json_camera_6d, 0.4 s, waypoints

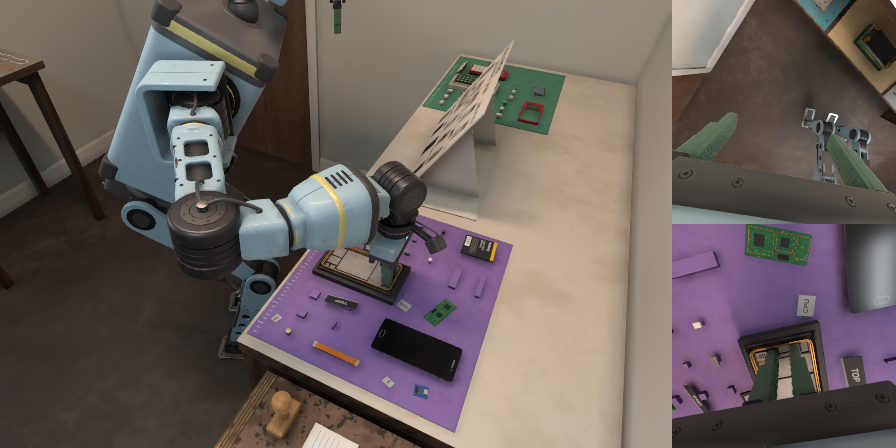R 104 96 866, 1 74 67, -46 60 -65, 15. L 4 -631 1393, 0 74 68, 1 68 -74, 110. Base. Camera 689, 0 -74 -68
{"right": {"position": [0.104, 0.096, 0.866], "rotation": [0.890, 0.302, -0.341, -0.456, 0.604, -0.654], "gripper": 0.015}, "left": {"position": [0.004, -0.631, 1.393], "rotation": [1.000, -0.004, 0.004, 0.006, 0.677, -0.736], "gripper": 0.110}, "base": [0.000, 0.000, 0.000]}

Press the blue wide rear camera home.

{"right": {"position": [0.103, 0.097, 0.866], "rotation": [0.888, 0.309, -0.341, -0.460, 0.599, -0.655], "gripper": 0.016}, "left": {"position": [0.006, -0.630, 1.393], "rotation": [1.000, -0.003, 0.005, 0.006, 0.678, -0.735], "gripper": 0.110}, "base": [0.000, 0.000, 0.000]}
